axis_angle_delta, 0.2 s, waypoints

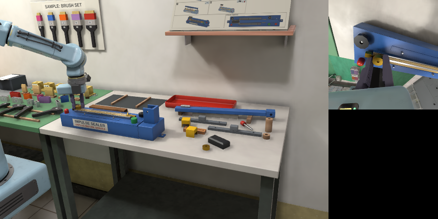R 557 91 79, 1 1 -100, 49 -87 0, 22. Base. Camera -286 -693 454, 84 41 -35, 42 -90 -5

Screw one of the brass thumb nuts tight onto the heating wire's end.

position: 0.0 0.0 -0.1; rotation: 0.00 0.01 -1.00 0.5; gripper: 3.7
